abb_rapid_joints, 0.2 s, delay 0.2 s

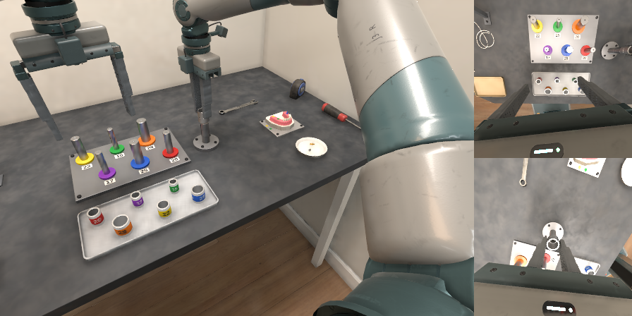R joints -54 142 39 76 125 -73 -69, 692 -396 120, 0 0 -100, -100 0 0, 31. L joints 111 -5 -92 59 109 -98 65, 642 -120 222, 0 0 -100, 0 -100 0, 128. Torso joints 563. Camera 122 -56 497, 59 -48 -64, -63 -78 0
T_ROB_R: MoveAbsJ [-54.3,142.5,38.5,76.2,125.0,-72.8,-69.3], vmax, fine, tool0;
T_ROB_R: g_MoveTo 31.4;
T_ROB_L: MoveAbsJ [110.8,-5.1,-91.7,58.5,109.5,-97.7,64.8], vmax, fine, tool0;
T_ROB_L: g_MoveTo 128.0;
Set_torso [562.5];

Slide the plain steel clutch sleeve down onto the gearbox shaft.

T_ROB_R: MoveAbsJ [-54.3,142.8,37.3,76.3,125.8,-71.8,-62.2], vmax, fine, tool0;
T_ROB_R: g_MoveTo 20.0;
